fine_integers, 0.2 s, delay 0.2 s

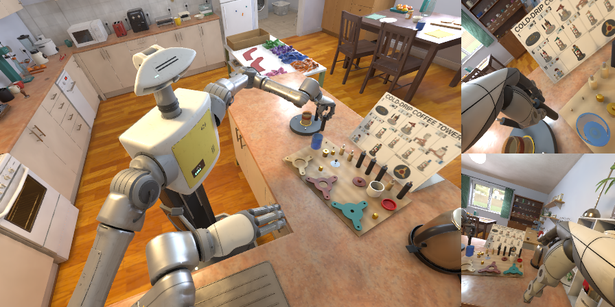R 410 -167 417, 18 61 -77, 74 43 52, 104, tips 9 -10 133, 25 112 135, 7 113 135, -11 113 131. L 465 652 163, 1 0 -100, -77 -63 -1, 12, tips 16 -37 133, 26 -65 135, 6 -66 135, -11 -45 61. Base. Camera 529 -396 927, -40 58 -71, 88 45 -13
41023,-16671,41660,-12548,-25619,-10160,10370,876,-999,13307,2489,11228,13491,652,11271,13533,-1137,11312,13133,46484,65159,16336,-28375,13420,-138,1192,1646,-3720,13295,2563,-6502,13467,554,-6562,13459,-1104,-4520,6108,0,0,0

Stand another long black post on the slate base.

40974,-16667,41681,-12555,-25614,-10170,10370,877,-993,13308,2491,11221,13493,655,11266,13535,-1140,11305,13136,39338,69985,21146,-29109,11705,3,0,1894,-6911,11798,2236,-4787,12774,557,-4942,12680,-1103,-4624,6049,0,-1,-6
